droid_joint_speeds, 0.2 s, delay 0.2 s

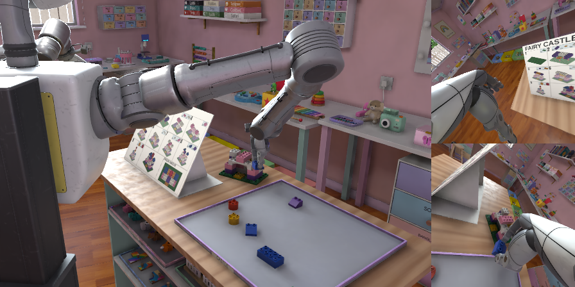R joints 60 112 -101 127 50 -12 40, 458 -510 116, 0 0 -100, 95 30 0, 13, tips 15 31 133, 17 71 135, 7 48 68, -11 46 61. L joints 77 55 -56 137 62 -102 92, 552 107 315, 0 0 -100, -100 0 0, 104, tips 9 10 133, 25 -112 135, 6 -113 135, -11 -113 131. Torso joints 716. Base. Camera -726 -490 634, 93 10 -36, 10 -99 0

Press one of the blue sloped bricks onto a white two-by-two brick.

[0.25, -0.17, 0.22, -0.37, 1.96, -0.46, -2.24, 1.00, 0.000, 0.000, 0.000, 0.000, 0.000, 0.000, 0.000, 0.000, 0.000, 0.000, 0.000, 0.000, 0.00, 0.00, 0.00, 0.00, 0.00, 0.00, 0.00, 0.00, 0.000, 0.000, 0.000, 0.000, 0.000, 0.000, 0.000, 0.000, 0.000, 0.000, 0.000, 0.000, 0.000, 0.000, 0.000, 0.00]
